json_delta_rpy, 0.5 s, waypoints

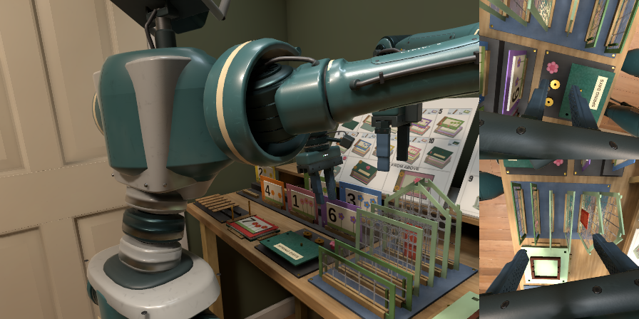R 347 -290 259, 0 0 -100, 100 1 0, 94. L 361 -127 145, 0 -18 -98, -97 25 -5, 30. Base. Camera -300 -516 409, 68 71 -20, 71 -70 -7

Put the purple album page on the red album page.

{"right": {"position": {"x": 0.0, "y": 0.3, "z": 0.1}}, "left": {"position": {"x": 23.2, "y": 0.3, "z": -1.7}, "rotation": {"roll": -0.4, "pitch": -0.2, "yaw": 0.0}, "grip": 0.24}, "base": {"forward": -0.2, "left": 0.0, "turn_left": 0.0}}
